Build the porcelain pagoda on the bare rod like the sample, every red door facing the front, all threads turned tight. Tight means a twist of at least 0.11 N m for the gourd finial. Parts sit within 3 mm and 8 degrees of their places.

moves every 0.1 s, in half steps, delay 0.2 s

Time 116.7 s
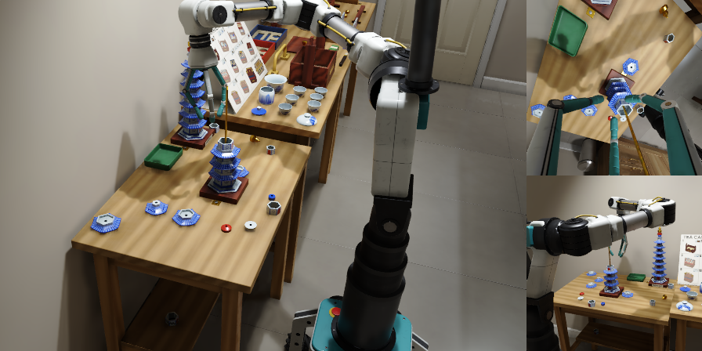C533 R473686604515597483594480473047t500470699i526515699m474515699e544621657

R512498541 B500516500
R515498541 B500517500
R515498541 B501517500
R513498540 B501517500
R513498540 B500517500
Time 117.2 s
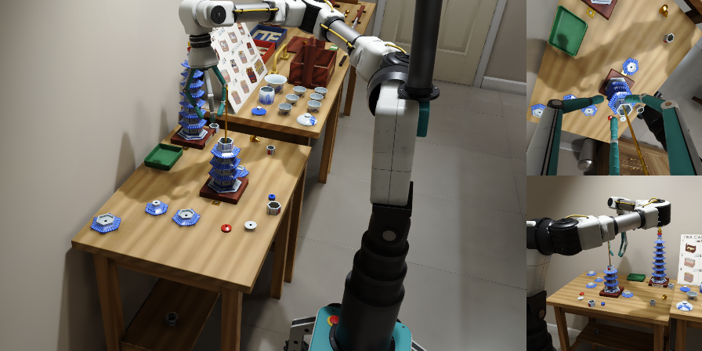C533 R473686604515597483594481473047t500470699i526515699m474515699e547622652

R515496541e524500513 B500517500
R515496541 B501516500
R512498538 B501516500
R512498538 B500515500
R513498537 B500515500
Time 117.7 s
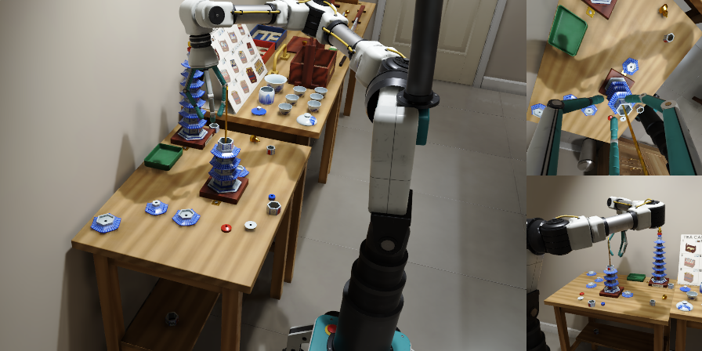C533 R473686604515597483594481473047t500470699i526515699m474515699e549623646

R512496536 B500514501
R511498534 B501514500
R511498531 B501513500
R511498529 B500512500
R511496526 B500511500
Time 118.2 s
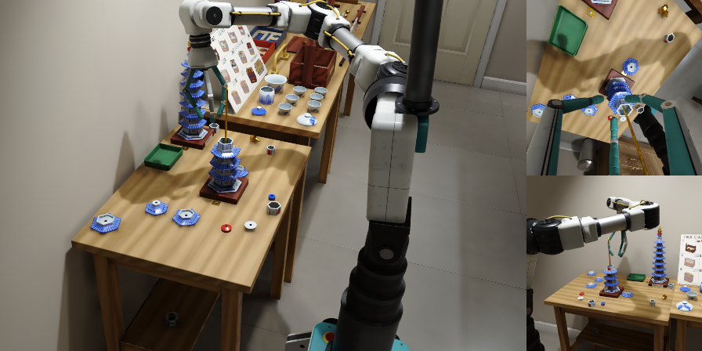C533 R473686604515597483594480473047t500470699i526515699m474515699e551624640

R511496526 B500510500
R508498523 B500509500
R508498520 B500508500
R507496516 B501507500
R505496514 B500506500
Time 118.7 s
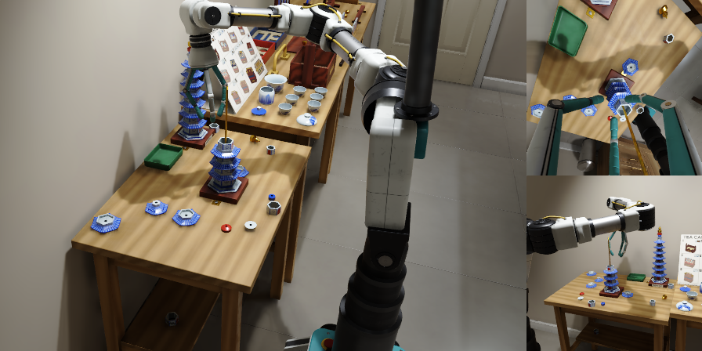C533 R474686605515597483594480473047t500470699i526515699m474515699e552624636

R504498510 B500505500
R505498509 B500503500
B500502500
R503498503e500496500
Re503494500
